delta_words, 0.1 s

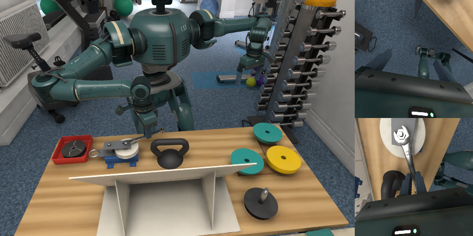R -116 571 602, 1 100 0, -50 1 87, 13. L 333 491 885, 0 100 -1, -87 0 -49, 110. Base. Camera 655, 0 63 77, 100 0 0

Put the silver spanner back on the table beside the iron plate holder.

R left 1 up 1 away 1 ccw 1 close 13 L right 0
